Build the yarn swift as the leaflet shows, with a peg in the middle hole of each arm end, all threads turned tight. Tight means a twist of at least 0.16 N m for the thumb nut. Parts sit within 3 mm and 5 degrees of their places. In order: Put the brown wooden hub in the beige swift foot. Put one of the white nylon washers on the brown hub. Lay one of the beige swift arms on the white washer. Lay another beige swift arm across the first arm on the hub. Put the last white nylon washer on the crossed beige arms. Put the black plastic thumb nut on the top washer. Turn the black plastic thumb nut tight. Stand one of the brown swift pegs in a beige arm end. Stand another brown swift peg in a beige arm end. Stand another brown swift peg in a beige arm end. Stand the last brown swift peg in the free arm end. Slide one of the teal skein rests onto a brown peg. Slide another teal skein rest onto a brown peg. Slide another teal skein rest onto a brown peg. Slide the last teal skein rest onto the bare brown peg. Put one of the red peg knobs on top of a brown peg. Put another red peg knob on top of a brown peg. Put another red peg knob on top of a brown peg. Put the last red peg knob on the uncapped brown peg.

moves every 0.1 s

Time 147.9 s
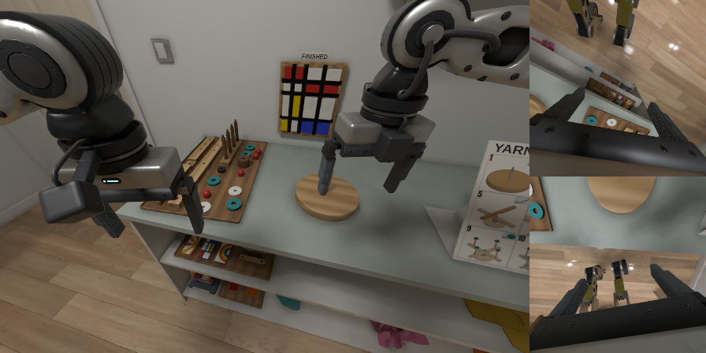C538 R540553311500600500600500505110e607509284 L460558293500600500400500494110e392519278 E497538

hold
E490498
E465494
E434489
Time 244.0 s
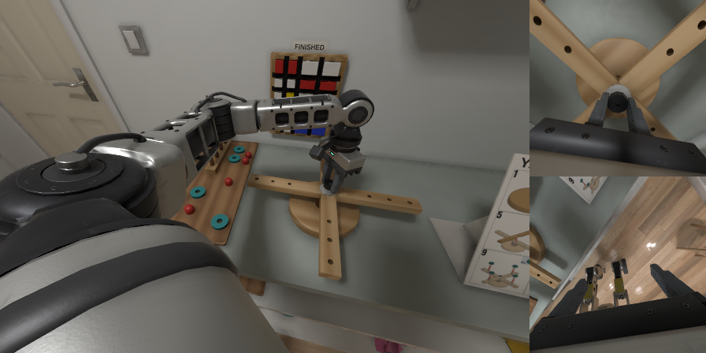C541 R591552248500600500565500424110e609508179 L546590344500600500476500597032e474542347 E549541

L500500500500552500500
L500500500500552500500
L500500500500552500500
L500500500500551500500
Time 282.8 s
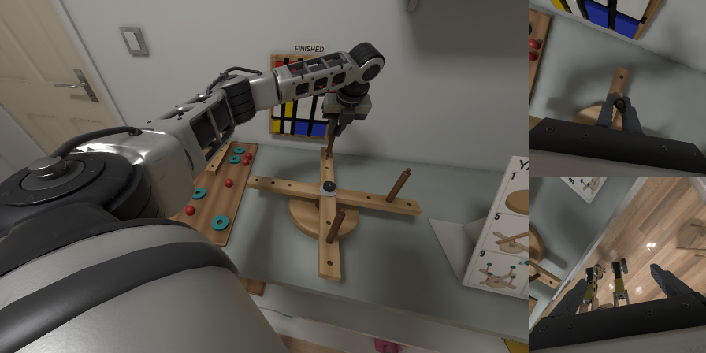C541 R589555247500600500565500424110e608510177 L554572381504594534600500490015e484533345 E549541

L500507501
L500510500
L500511500
L500509500
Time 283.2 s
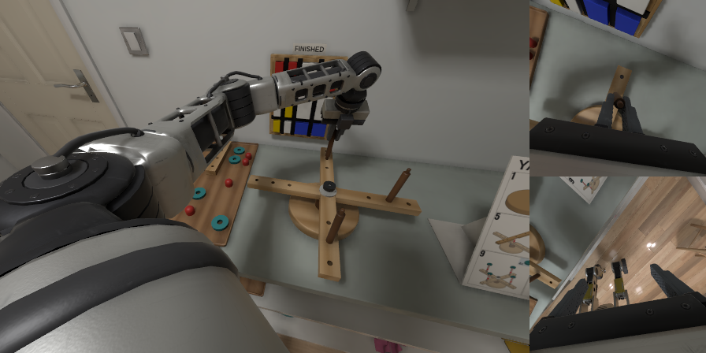C541 R589555247500600500565500424110e608510177 L554576382504594534600500490015e483535345 E549541

L500508500
L500507500
L500504500
L500501500
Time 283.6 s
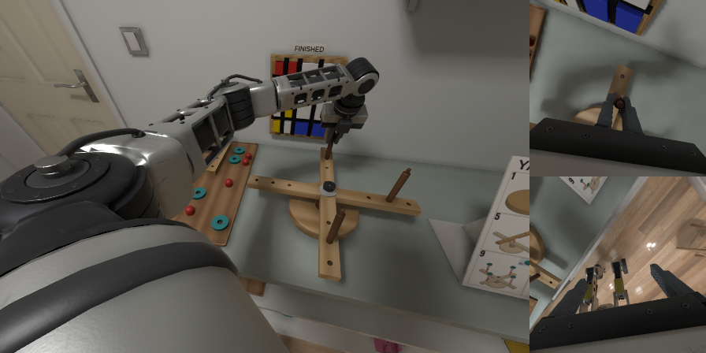C541 R589555247500600500565500424110e608510177 L554579382504594534600500490015e483536345 E549541

hold
hold
L500500500500500500519
hold
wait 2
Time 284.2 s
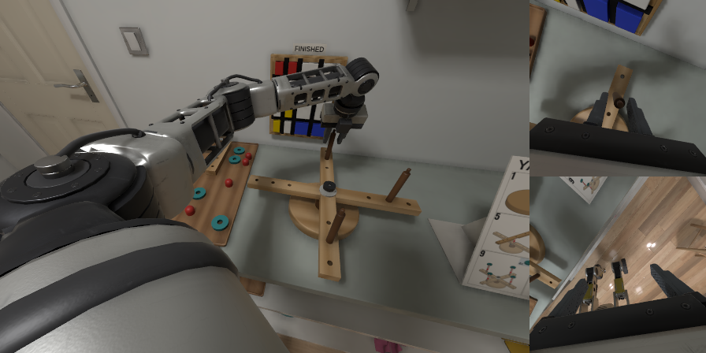C541 R589555247500600500565500424110e608510177 L554579382504594534600500490034e483536345 E549541

L500497500
L500490500
L500483500
L500479500
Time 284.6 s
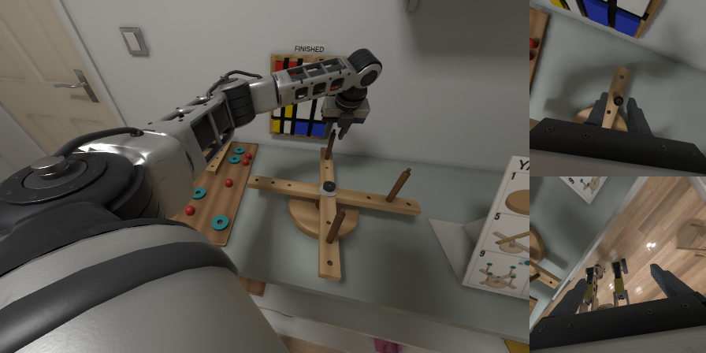C541 R589555247500600500565500424110e608510177 L554573382504594534600500490034e483534345 E549541

L500476500
L500475500
L497477502
L490480505
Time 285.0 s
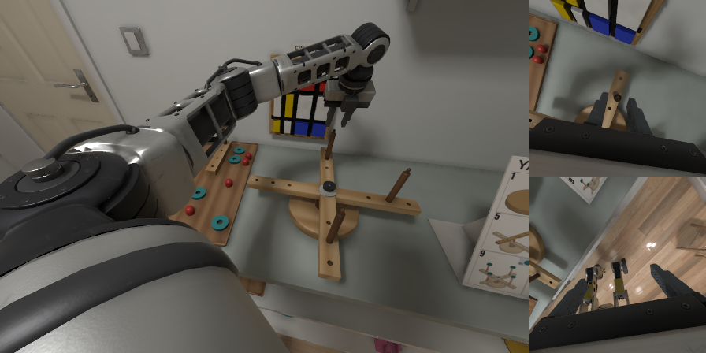C541 R589555247500600500564500424110e608510178 L553563382504594534600500490034e484530344 E549541

L478485511501498500500
L465491518501495500500
L456495523501493500500
L452499525502493500500e465500504
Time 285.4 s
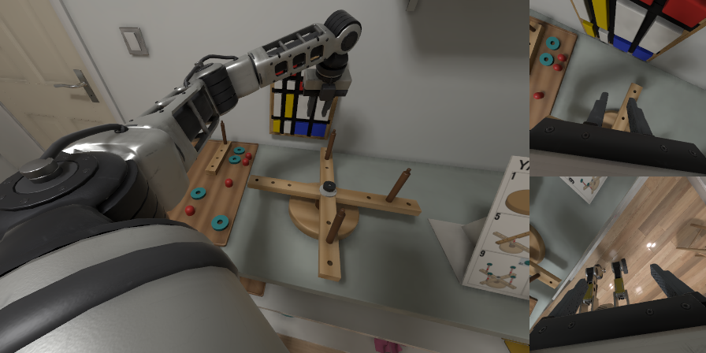C541 R589555247500600500564500424110e608510177 L537559391501593536600500498034e474529346 E549541

L452502526502492500500e463500501
L452504526502492500500
L451504525502492501500
L451506525503492501500
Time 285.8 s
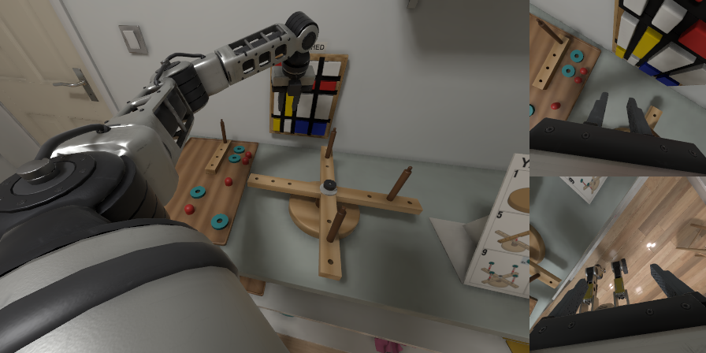C541 R591552248500600500565500424110e609508179 L516558403496592539599500510034e460527348 E549541

L452506525503492501500
L452507525502492501500
L451507525502491500500
L451508525502491500500
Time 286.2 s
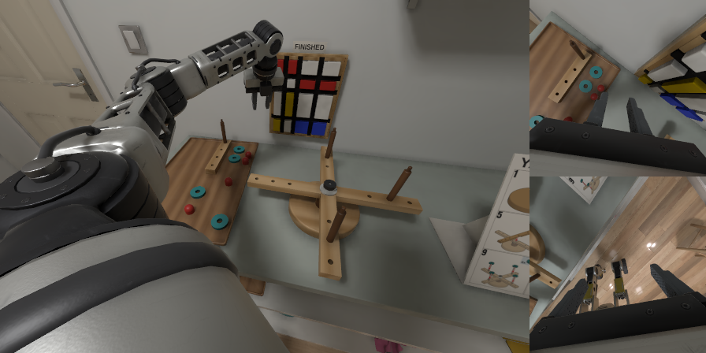C541 R590552248500600500565500424110e609508179 L495561415490591541597500523034e449528346 E549541

L452509525502492501500
L452509525502492501500
L452510524503492501500e488500495
L453512524503492501500e491500497
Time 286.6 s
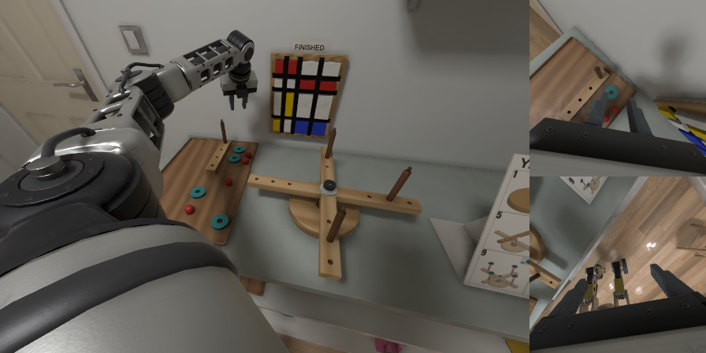C541 R590552248500600500565500424110e609508179 L474566426484589543594500535034e442530344 E549541

L455515523502493501500e495502498
L460518521501495501500e498503499
L470518516501497500500
L483516509
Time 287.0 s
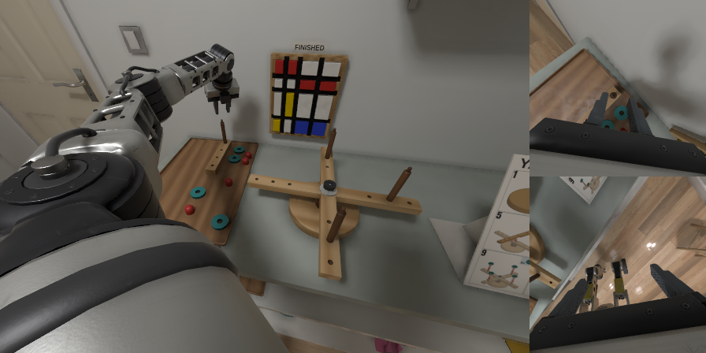C541 R591552248500600500565500424110e609508179 L458574434481588543591500541034e441531344 E549541

L493510504
L498504501
hold
hold
hold
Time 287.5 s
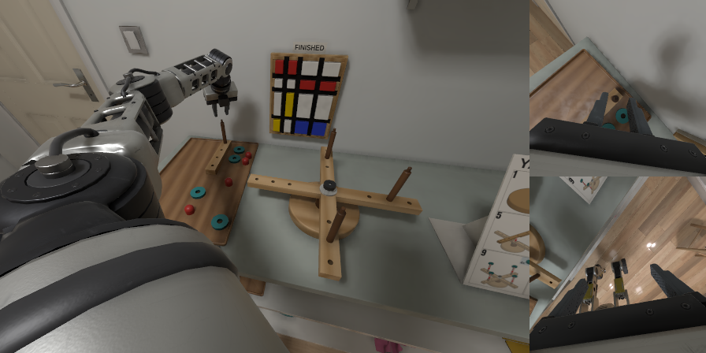C541 R591552248500600500565500424110e609508179 L457575434481588543591500541034e441531344 E549541

L500505500
L500512500
L500519500
L500523500
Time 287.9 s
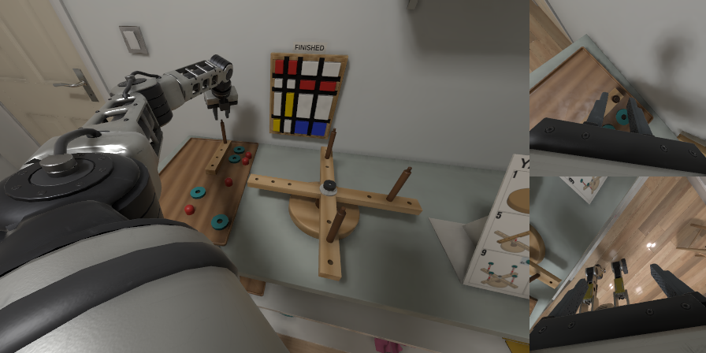C541 R591552248500600500565500424110e609508179 L457580434481588543591500541034e441533344 E549541

L500523500
L500522500
L500517500
L500512500
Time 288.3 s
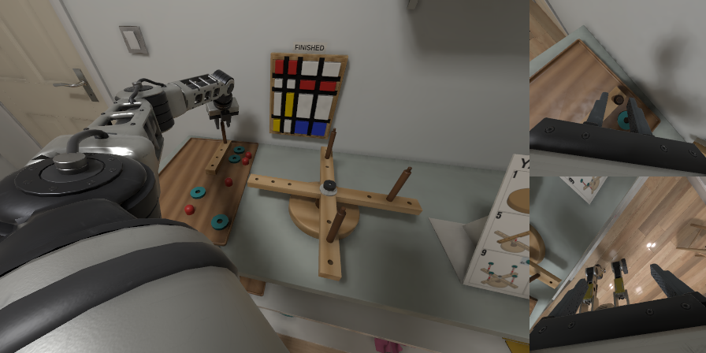C541 R591552248500600500565500424110e609508179 L457590434481588543591500541034e442536344 E549541

L500507500
L500504500
hold
hold
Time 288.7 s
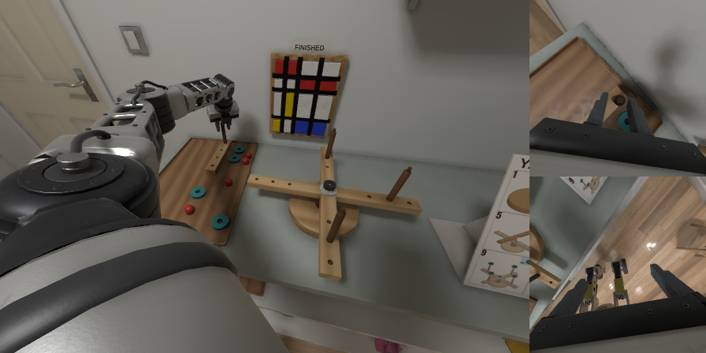C541 R591552248500600500565500424110e609508179 L457592434481588543591500541034e442536344 E549541

L500499500500500500466
hold
L500500500
hold
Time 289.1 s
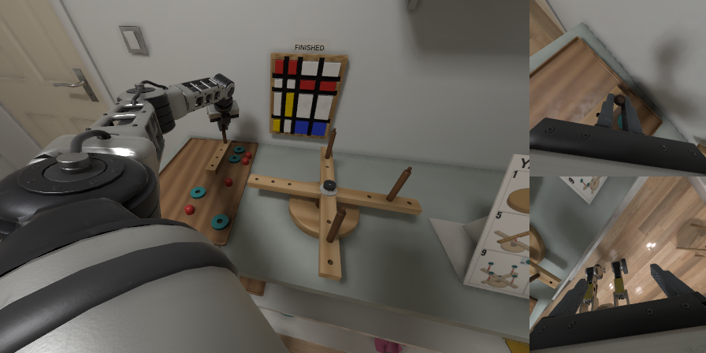C541 R591552248500600500565500424110e609508179 L457592434481588543591500541015e442536344 E549541

L500499500
L500494500
L500486500
L500478500500499500500
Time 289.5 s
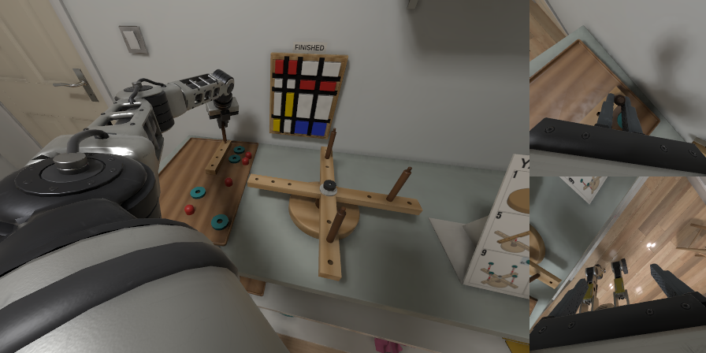C541 R591552248500600500565500424110e609508179 L457587434481588543591500541015e442535344 E549541

L500474499500498500500
L500478498500495501500
L501484497500492501500
L503489494500490500500
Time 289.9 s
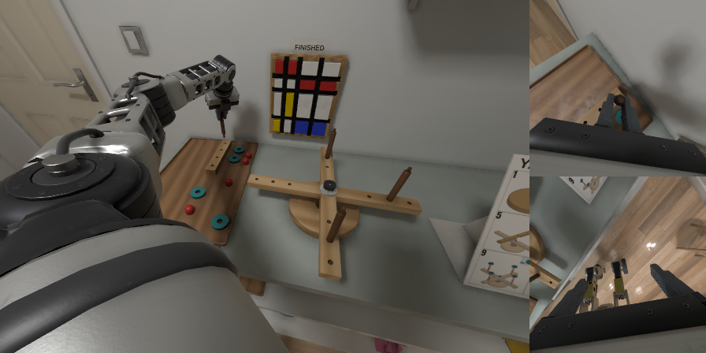C541 R591552248500600500565500424110e609508179 L457579433476588541587500550015e442533344 E549541

L505491490500487500500
L505493488500484500500
L506495487500482500500
L506495486500482500500
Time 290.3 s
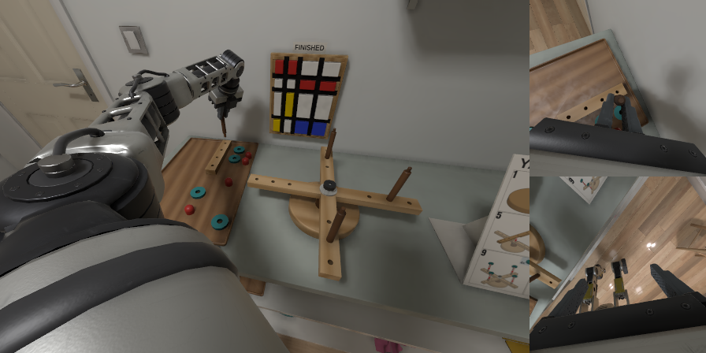C541 R591552248500600500565500424110e609508179 L460576428467588534572500569015e444532345 E549541

L506495486500482500500
L506496486500481500500e510495504
L507497486500481500500
L507496486499481500500
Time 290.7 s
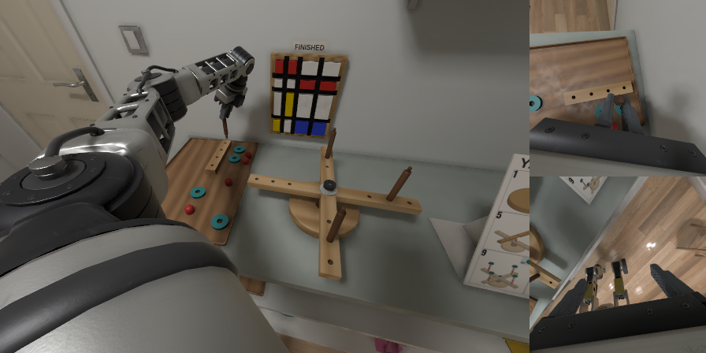C541 R591552248500600500565500424110e609508179 L462574421459588524549500587015e448531346 E549541

L506496486499481500500
L507496485500482500500
L508497485500482500500
L507497485500481500500
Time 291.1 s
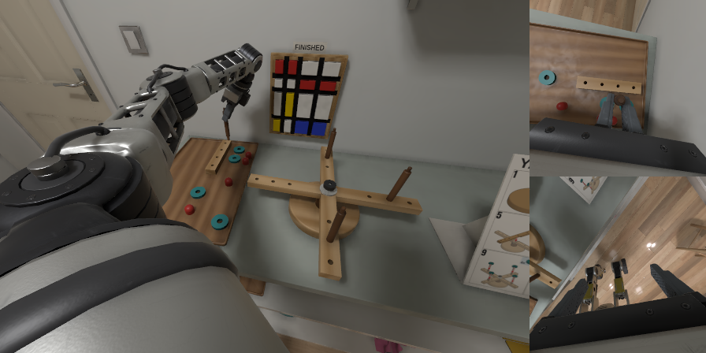C541 R591552248500600500565500424110e609508179 L466572415454588511523500597015e454530347 E549541

L508497485500481500500
L508497486500482500500
L508497486500482500500
L507497485499481500500
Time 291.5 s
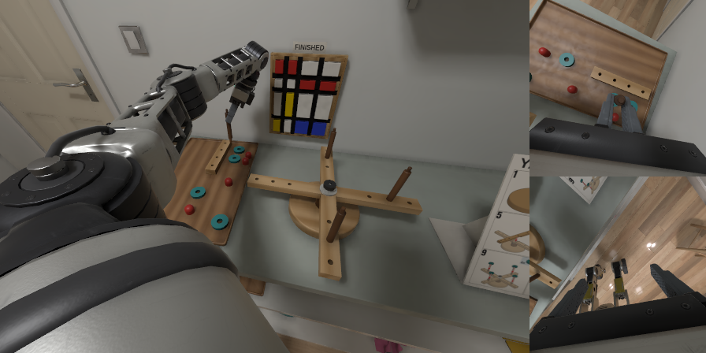C541 R590552248500600500565500424110e609508179 L469571409453588498494500600015e458530348 E549541

L508497485499481500500e508494501
Re500497500 L509497485500482500500e505487500
L509497485500482500500e505484499
L508497486500481500500e504487498
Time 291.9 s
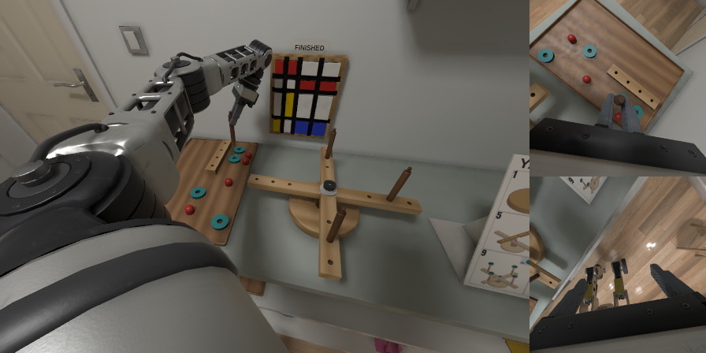C541 R591552248500600500565500424110e609508179 L473570402455588484466500594015e462526348 E549541

L508496486500481500500e505486499
L509497485500482500500e503486499
L509497485500481500500e502489499
L509497485500481499500e500489500
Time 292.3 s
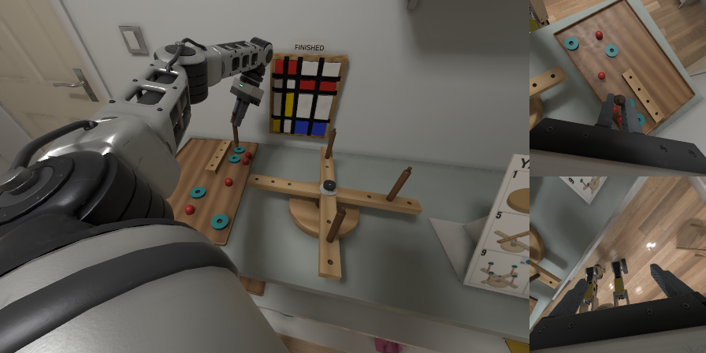C541 R591552248500600500565500424110e609508179 L477568395462588472441500581015e463520347 E549541

L509498486500481499500e498491499
L509498486500482500500e497493499
L509498486499482500500e496494498
L510497486499481500500e494496498
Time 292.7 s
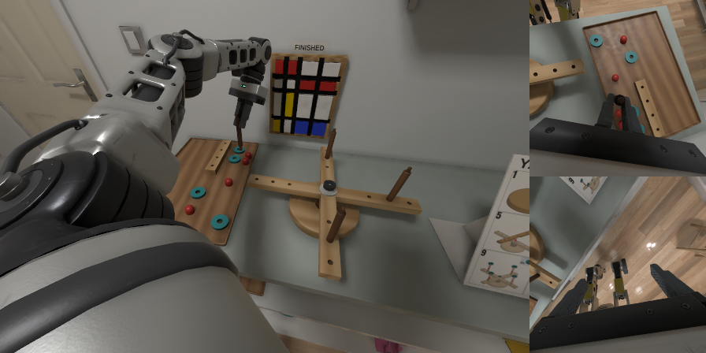C541 R591552248500600500565500424110e609508179 L481567389471588463421500561015e462517347 E549541

L510497486500481500500e490497498
L510498486500481500500
L510498486500481500500
L510497486500482500500
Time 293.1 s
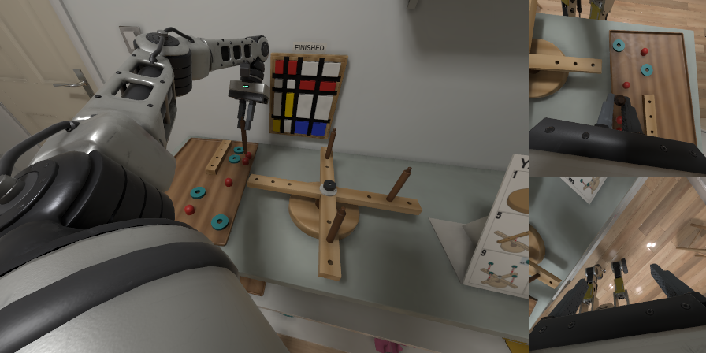C541 R591552248500600500565500424110e609508179 L485566383483588456407500536015e457516346 E549541

L510497487500482499500
L510498487500481500500
L510498487500481500500
L510498487500481500500
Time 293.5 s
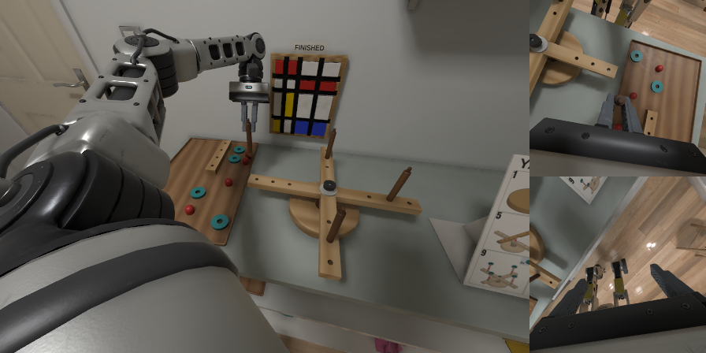C541 R591552248500600500565500424110e609508179 L490565377496588453400500508015e450517345 E549541

L510498487499481500500
L510498488499481500500e484500495
L511498488500481500500
L510499488500482500500
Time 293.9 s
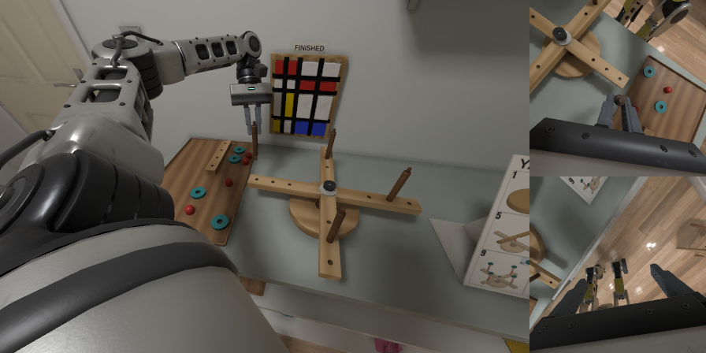C541 R589554247500600500565500424110e607510177 L493566370509588454402500480015e441519342 E549541

L510499488500482500500
L511499487500481499500
L511499486500481499500
L513500482500483500500
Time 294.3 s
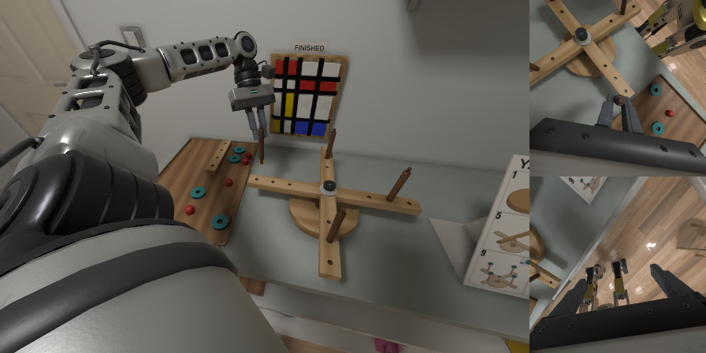C541 R589554247500600500565500424110e608510177 L498566364522588459412500453015e433522339 E549541

L516502479500485500500
L513506482500491500500
L507508488
L503506495
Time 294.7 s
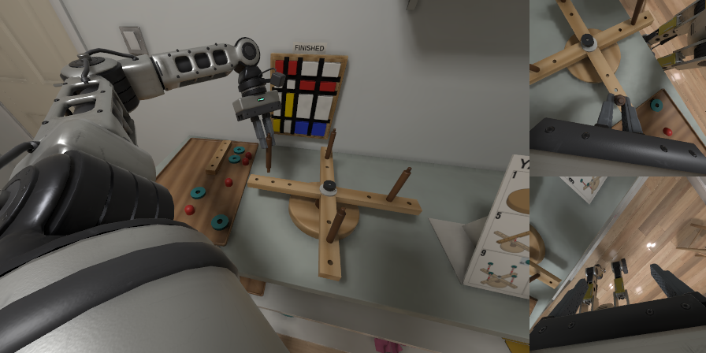C541 R589554247500600500564500424110e607510177 L503568357526588461417500444015e429525337 E549541

L501502499
hold
hold
L502500498
L504501495
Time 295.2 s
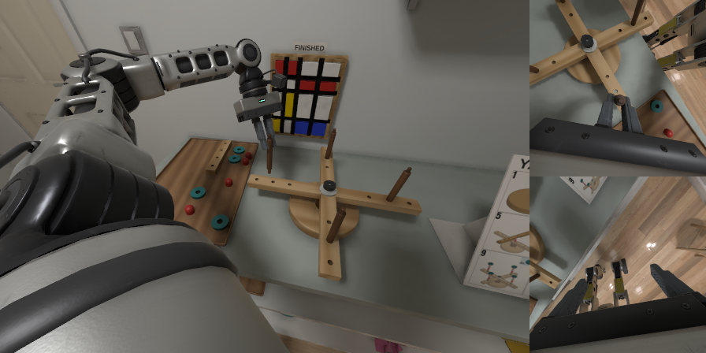C541 R589554247500600500565500424110e608510177 L504569357527588461417500444015e429525338 E549541

L505502492
L505503491
L505503492
L504504494
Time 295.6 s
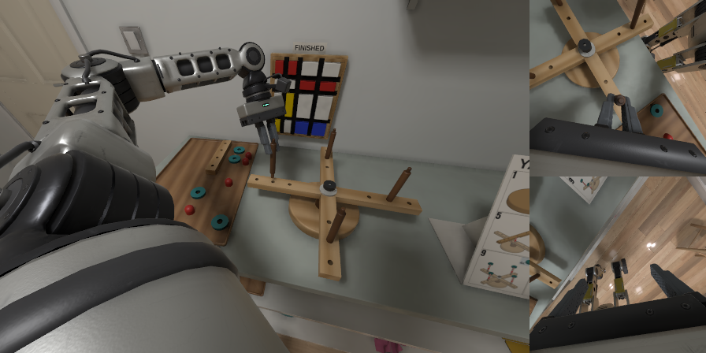C541 R589554247500600500564500424110e608510177 L506570353526588461417500444015e429525337 E549541

L502504496
L501505498
L501507499
L500510500
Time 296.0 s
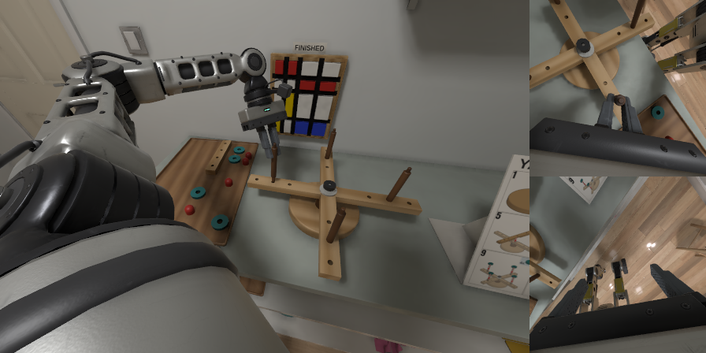C541 R589554247500600500565500424110e608510177 L506573352526588461417500444015e429526338 E549541

L500510500
L500510500
L500509500
L500508500
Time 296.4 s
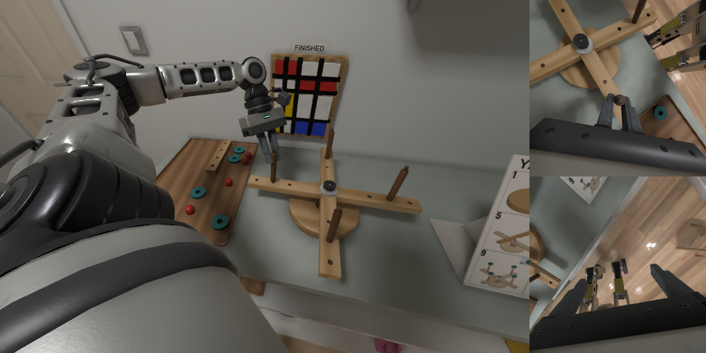C541 R589554247500600500565500424110e607510177 L506577352526588461417500444015e429526338 E549541

hold
hold
hold
hold
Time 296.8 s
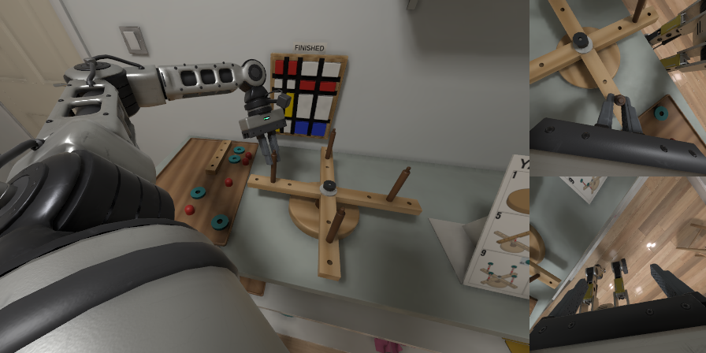C541 R589554247500600500565500424110e607510177 L506578352526588461417500444015e429527338 E549541

hold
hold
hold
hold
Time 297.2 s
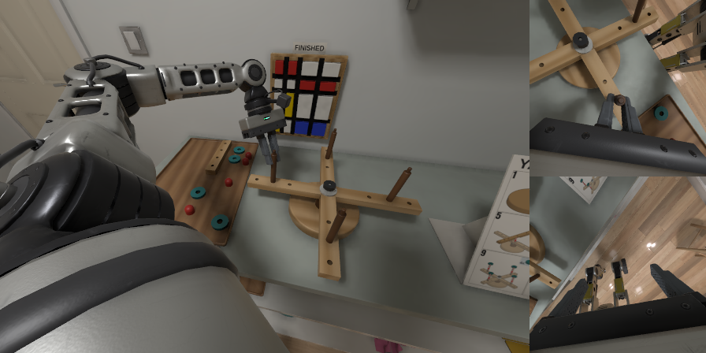C541 R589554247500600500565500424110e607510177 L506577352526588461417500444015e429527338 E549541

hold
hold
hold
hold
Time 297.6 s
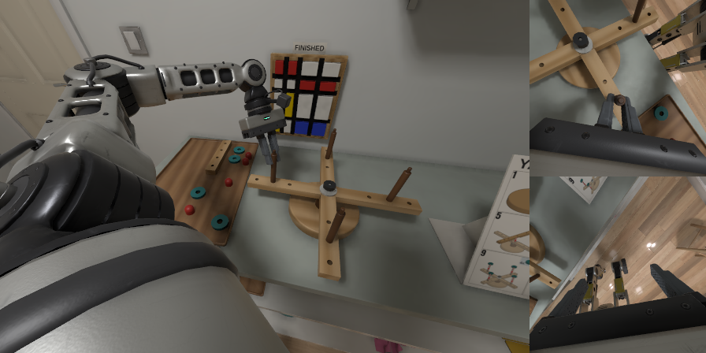C541 R589554247500600500565500424110e607510177 L506577352526588461417500444015e429527338 E549541

hold
hold
hold
hold
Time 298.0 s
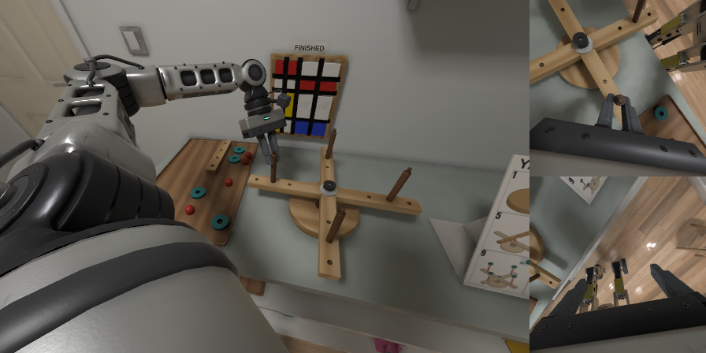C541 R589554247500600500565500424110e607510177 L506577352526588461417500444015e429527338 E549541

hold
hold
hold
hold
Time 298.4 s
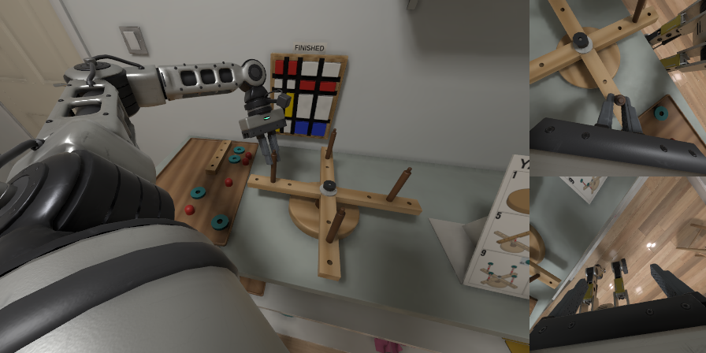C541 R589554247500600500565500424110e607510177 L506577352526588461417500444015e429527338 E549541

hold
hold
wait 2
L500500500500500500519
hold
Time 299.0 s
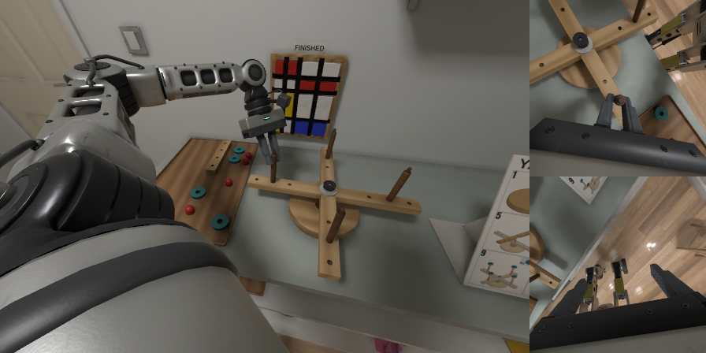C541 R589554247500600500565500424110e607510177 L506577352526588461417500444031e429527338 E549541

hold
hold
L500497500
L500490500
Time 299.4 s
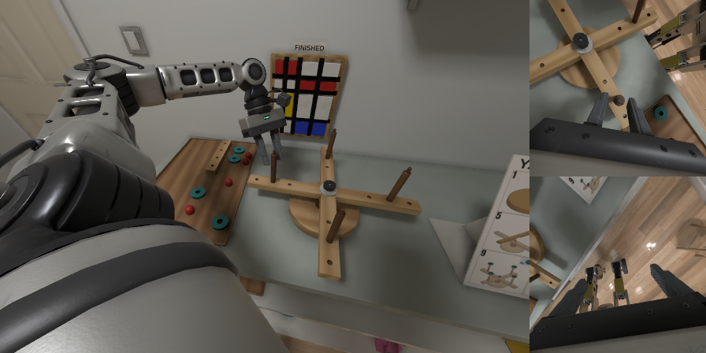C541 R589554247500600500565500424110e607510177 L506576352526588461417500444034e429527338 E549541

L500483500
L500479500
L500476500
L499474499e502493500
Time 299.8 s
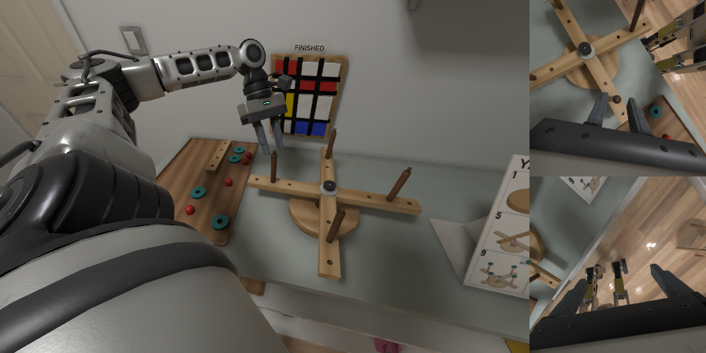C541 R589554247500600500565500424110e607510177 L506567352527588461417500444034e429525337 E549541

L494476496499499500500e496495497
L485480491500497500500
L474489484500494500500
L464500478499490500500
